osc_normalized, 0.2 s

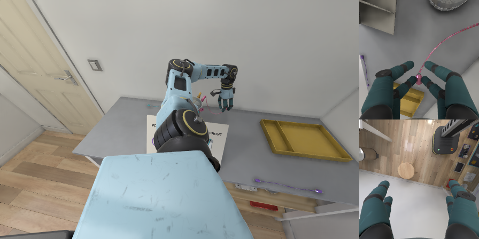R 329 -486 514, 0 0 -100, 0 100 0, 112, tips 19 -66 131, 19 66 131, -19 66 131, -19 -66 131. L 376 624 184, 14 -16 -98, -4 99 -16, 19, tips 19 18 131, 19 -18 131, -19 -12 133, -19 12 133. Base. Head 86 46. Camera 58 81 671, 5 69 -72, 100 -7 0

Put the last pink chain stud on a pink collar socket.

[0.000, 0.000, 0.000, 0.000, 0.000, 0.000, -1.00, 0.000, 0.000, 0.000, 0.000, 0.000, 0.000, 0.000, 0.000, 0.000, 0.000, 0.000, 0.000, -0.057, -0.053, 0.104, -0.150, -0.011, 0.321, 0.65, 0.000, 0.000, 0.000, 0.000, 0.000, 0.000, 0.000, 0.000, 0.000, 0.000, 0.000, 0.000, 0.000, 0.000, 0.000, 0.000, 0.000]
